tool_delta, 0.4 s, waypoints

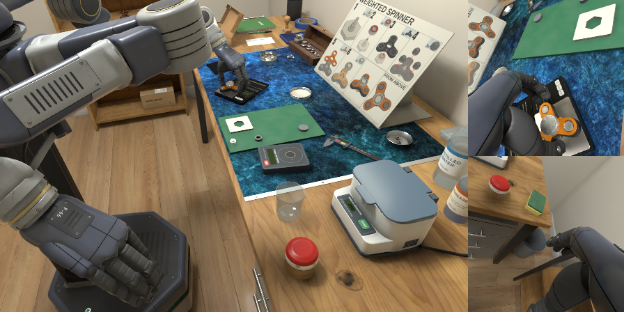R -184 407 247, 0 100 0, 97 0 -26, 96, tips 15 -12 123, 21 106 124, 4 106 125, -13 107 122, -28 104 102. L -34 554 1037, -1 100 0, -81 -1 58, 62, tips 15 -8 124, 24 -85 125, 6 -85 125, -10 -41 62, -21 -40 56. Base. Camera 594, -3 65 76, 100 5 0

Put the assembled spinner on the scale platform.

R500500500500500499500 L500500496500500501501t500500500i500500500m500500500r500501503l500500502 B500500500
